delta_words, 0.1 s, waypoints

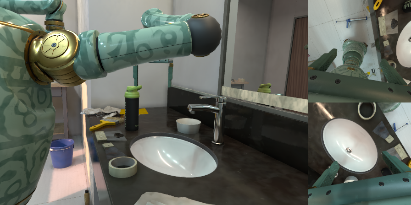R -3 76 784, 0 100 0, -99 0 13, 110. L -385 10 878, 0 100 0, 99 0 -13, 110. Camera 347, 0 18 98, 100 -2 0

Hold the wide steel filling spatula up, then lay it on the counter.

hold
